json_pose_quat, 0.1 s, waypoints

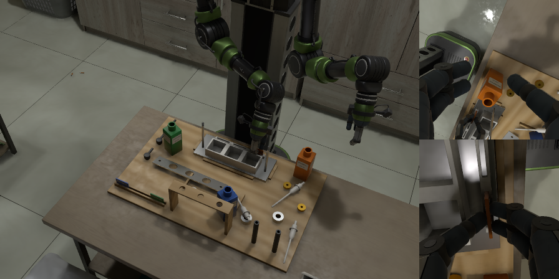R 364 206 63, -6 -1 -100, -100 -2 6, 2, tips 0 -10 146, 12 9 147, -12 9 147. L 329 503 254, -13 -5 -99, 94 31 -14, 40, tips 0 29 145, 12 -28 147, -12 -28 147. Base. Camera 1435 557 1298, -61 -31 -73, -46 89 1
{"right": {"position": [0.364, 0.206, 0.063], "rotation": [0.023, 0.713, -0.701, -0.018], "gripper": 0.002, "thumb": [0.000, -0.010, 0.146], "index": [0.012, 0.009, 0.147], "middle": [-0.012, 0.009, 0.147]}, "left": {"position": [0.329, 0.503, 0.254], "rotation": [0.040, -0.585, -0.808, 0.057], "gripper": 0.040, "thumb": [0.000, 0.029, 0.145], "index": [0.012, -0.028, 0.147], "middle": [-0.012, -0.028, 0.147]}, "base": [0.000, 0.000, 0.000]}

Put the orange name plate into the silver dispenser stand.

{"right": {"position": [0.370, 0.201, 0.090], "rotation": [0.020, 0.713, -0.700, -0.018], "gripper": 0.014, "thumb": [0.000, -0.018, 0.146], "index": [0.012, 0.016, 0.147], "middle": [-0.012, 0.016, 0.147]}, "left": {"rotation": [0.045, -0.588, -0.806, 0.054], "gripper": 0.039, "thumb": [0.000, 0.029, 0.146]}}
